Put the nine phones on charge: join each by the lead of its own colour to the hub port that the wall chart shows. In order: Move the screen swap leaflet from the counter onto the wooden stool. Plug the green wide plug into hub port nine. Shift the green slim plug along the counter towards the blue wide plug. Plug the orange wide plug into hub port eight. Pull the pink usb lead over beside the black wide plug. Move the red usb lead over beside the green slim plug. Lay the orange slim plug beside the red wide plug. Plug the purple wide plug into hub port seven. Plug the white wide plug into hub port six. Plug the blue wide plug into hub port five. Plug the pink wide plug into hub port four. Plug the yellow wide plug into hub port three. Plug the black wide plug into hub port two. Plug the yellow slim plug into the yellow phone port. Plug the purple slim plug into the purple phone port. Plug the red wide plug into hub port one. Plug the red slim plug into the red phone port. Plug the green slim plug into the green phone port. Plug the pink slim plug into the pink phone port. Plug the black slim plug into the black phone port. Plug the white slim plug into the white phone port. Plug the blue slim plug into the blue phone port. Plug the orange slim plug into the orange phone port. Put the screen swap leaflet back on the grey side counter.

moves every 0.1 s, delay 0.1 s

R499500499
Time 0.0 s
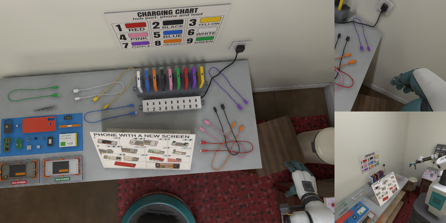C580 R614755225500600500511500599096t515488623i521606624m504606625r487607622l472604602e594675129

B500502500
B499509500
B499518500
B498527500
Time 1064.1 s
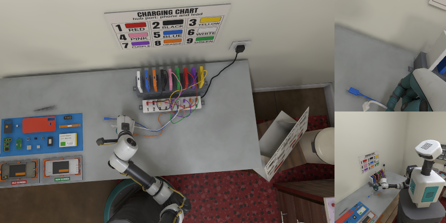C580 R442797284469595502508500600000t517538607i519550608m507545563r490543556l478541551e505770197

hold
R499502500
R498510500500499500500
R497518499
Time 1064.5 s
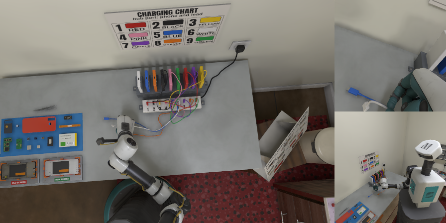C580 R441798284469595502508500600000t517538607i519550608m507545563r490543556l478541551e505770197

R496522499500499500500
R496523499
R498521500501499500500
R500519500
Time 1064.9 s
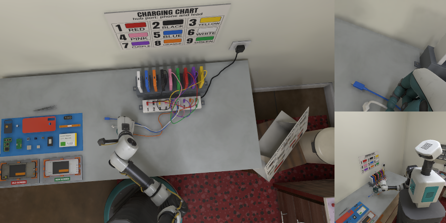C580 R440806284469595502506500600000t517538607i519550608m507545563r490543556l478541551e502771195

R504516499500499500500
R507513498
R510511499500499500500
R512509499500498500500
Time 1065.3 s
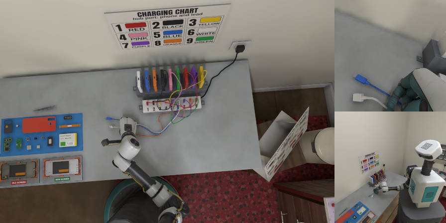C580 R442813284469595502505500600000t517538607i519550608m507545563r490543556l478541551e504771193

R514507499
R514505498500499500500
R512505498500499500500
R508507499
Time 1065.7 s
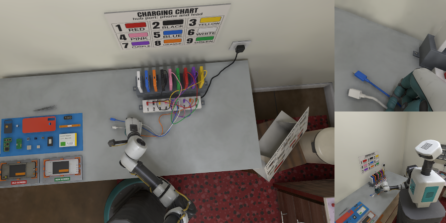C580 R449815283469595501502500600000t517538607i519550608m507545563r490543556l478541551e512768193

R506509500
R504508499
R503506499
hold
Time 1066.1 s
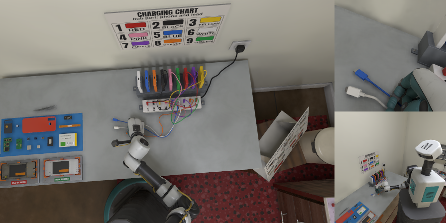C580 R450817283469595501502500600000t517538607i519550608m507545563r490543556l478541551e513767194

hold
hold
R499501500500500500500
hold
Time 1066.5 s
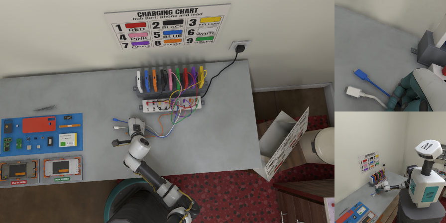C580 R451817283469595500502500600000t517538607i519550608m507545563r490543556l478541551e514767194

hold
hold
hold
hold
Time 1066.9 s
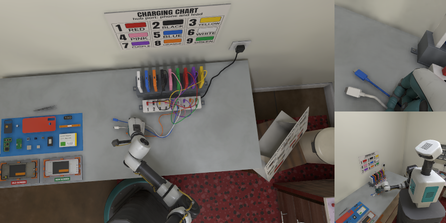C580 R451817284469595500502500600000t517538607i519550608m507545563r490543556l478541551e514767194

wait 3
R500503499t501511494i502491493m500500501r500500501
R500504498501501499500t501504497i501499496m500498503r500498502l501499502
R500495498t500495500i499509499m500500506r500498506l501498506
R498486498500500501500t500491500i498513500m500500506l500498505
R489481500501500507500t500489502i498513501m500500506l500499503
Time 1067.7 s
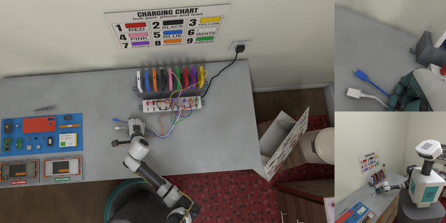C580 R451815283469595501503500600000t517537606i519555607m507544567r490541560l479540555e514767193

R480484500502500512500t500494501i499507501m500500503r500500502l500500502
R476488500502500514500t500499500m500500505r500500502
R479492500502500513500r500500502
R488496501i500499500r500500502l500500502
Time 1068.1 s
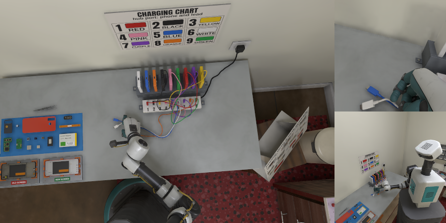C580 R443809284454589503503498600010t517529607i518565608m507544573r490541563l478539557e514767194

R496499500501500503500r500500502
Rr500500502
Rl501500501
hold
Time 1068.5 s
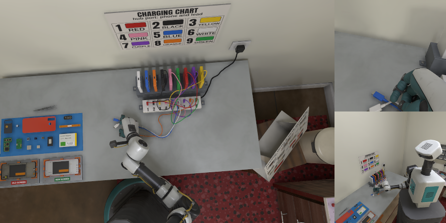C580 R441808284450586504503497600010t517530607i518564608m507544574r490541566l478539559e514767193

hold
hold
R498500502500494498500
R497498504501487497500
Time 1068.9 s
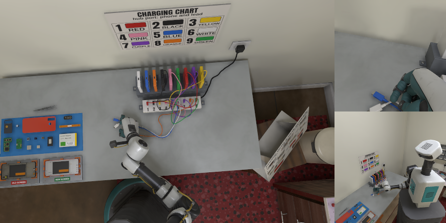C580 R441808284450587504502497600009t517530607i518564608m507544574r490541566l479539560e514767193

R497495507502480495500
R497493509502475494500
R496492510502473494500
R496493508502474494500
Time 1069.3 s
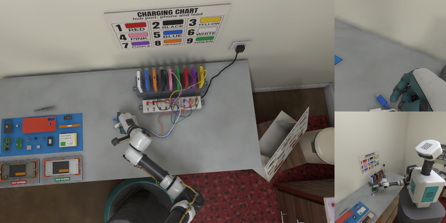C580 R440806287458590492472495596009t517530607i518564608m507544574r490541566l479539560e518763202

R497495506501480495500
R498497504501487497500
R499499501500493498500
R499500500
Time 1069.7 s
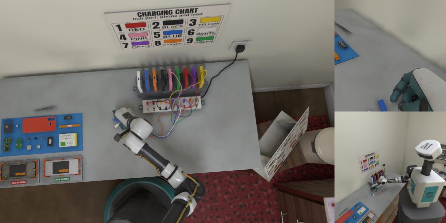C580 R439804289466593483448496585009t517530607i518564608m507544574r490541566l479539560e519758213

hold
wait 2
Rt501497504i499504506
Rt500486514i497517515
Rt500474517i497532516
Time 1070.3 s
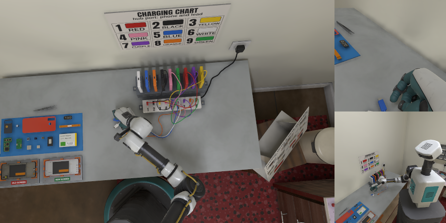C580 R439804289467593483447497585010t518529607i517565609m507544574r490541566l479539560e519758214

Rt499466512i499534508
Rt499472503
Rt498484499i501510498
Rt498493498
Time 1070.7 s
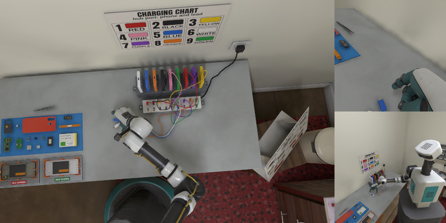C580 R439804289467593483447497585064t517495625i515602624m507544575r490541566l479539560e519758213

hold
Rt499499500
hold
hold
Rt500516502i500483502
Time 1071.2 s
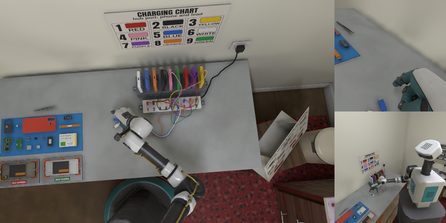C580 R439804289467593483447497585072t515488623i515606623m507544575r490541566l479539560e519758213

Ri500481502
Rt500514500i500484501
Rt500509499i500488500
Rt500511500i500488500
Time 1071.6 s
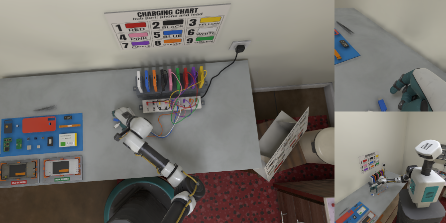C580 R439804289467593483447497585048t515503625i515588625m507544575r490541566l479539560e519758213

Rt500514500i500488500
Rt500512500i500488500
Rt500509500i500488500
Rt500509500i500495500
